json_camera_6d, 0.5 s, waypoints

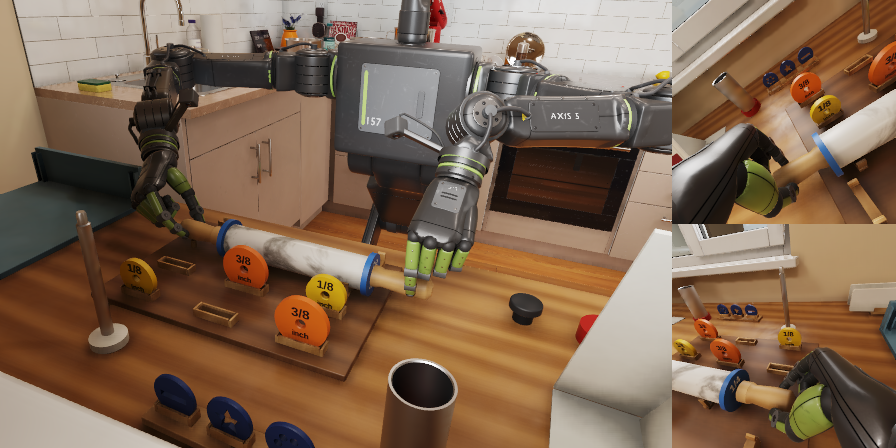R -232 3 727, 59 80 9, -40 38 -83, 13, tips 15 28 124, 15 66 125, 6 45 62, -10 43 56, -22 42 51. L 105 74 605, -13 88 46, 38 -39 84, 11, tips 15 -30 124, 15 -67 125, 7 -45 63, -10 -43 56, -22 -42 51. Camera 378, 4 -90 -44
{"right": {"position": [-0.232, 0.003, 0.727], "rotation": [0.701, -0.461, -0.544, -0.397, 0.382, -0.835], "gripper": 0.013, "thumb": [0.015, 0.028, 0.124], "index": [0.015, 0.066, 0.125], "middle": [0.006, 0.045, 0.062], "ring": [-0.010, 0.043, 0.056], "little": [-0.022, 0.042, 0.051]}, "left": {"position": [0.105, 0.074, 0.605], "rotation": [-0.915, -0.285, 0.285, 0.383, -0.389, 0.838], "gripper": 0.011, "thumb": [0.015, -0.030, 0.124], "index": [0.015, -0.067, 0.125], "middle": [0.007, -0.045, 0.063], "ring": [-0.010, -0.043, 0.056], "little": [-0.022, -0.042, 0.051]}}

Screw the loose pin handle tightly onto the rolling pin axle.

{"right": {"position": [-0.231, 0.004, 0.727], "rotation": [0.701, -0.461, -0.544, -0.395, 0.383, -0.835], "gripper": 0.000, "thumb": [0.018, 0.041, 0.120], "index": [0.017, 0.054, 0.122], "middle": [0.007, 0.044, 0.063], "ring": [-0.011, 0.042, 0.056], "little": [-0.022, 0.042, 0.050]}, "left": {"position": [0.106, 0.074, 0.609], "rotation": [-0.942, -0.075, 0.328, 0.332, -0.047, 0.942], "gripper": 0.000, "thumb": [0.018, -0.049, 0.118], "index": [0.018, -0.046, 0.119], "middle": [0.007, -0.045, 0.063], "ring": [-0.011, -0.044, 0.055], "little": [-0.021, -0.042, 0.051]}}
